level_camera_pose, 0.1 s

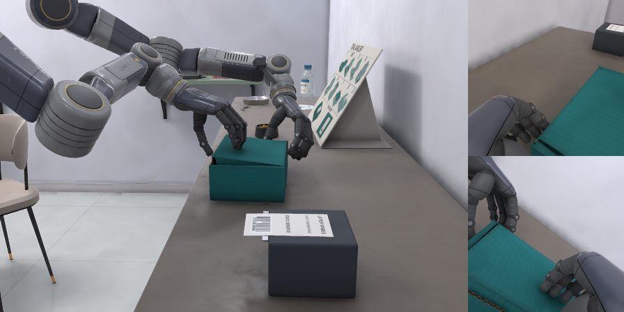R -25 253 1028, 27 96 -5, 95 -27 -18, 51, tips 15 14 125, 21 79 126, 4 80 125, -13 80 121, -27 82 109. L 101 285 1126, -40 81 -43, -73 0 68, 59, tips 15 -10 124, 21 -83 125, 4 -85 126, -13 -85 122, -28 -87 110. Base. Camera 342, 0 26 97, 100 1 0
R494563507527596495595473482051t500500500i500500500m500500500r500500500l500500500 L525571532460581457427500568059t500500500i500500500m500500500r500500500l500500500 B500500500

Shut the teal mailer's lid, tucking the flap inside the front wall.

R493564507512599497598488482051 Li500501500
